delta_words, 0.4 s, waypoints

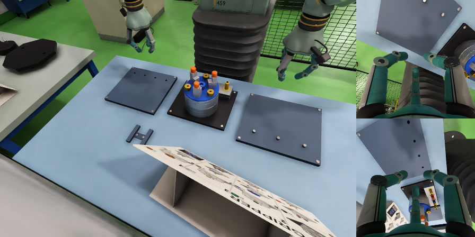R -173 411 684, 0 100 0, 96 0 27, 39, tips 0 -28 147, 24 14 146, -24 14 147. L 305 412 466, 0 100 0, -83 0 -56, 39, tips 0 28 147, 24 -14 147, -24 -14 147. Base. Camera 590, -8 79 60, 99 10 0

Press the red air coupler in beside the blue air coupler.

done
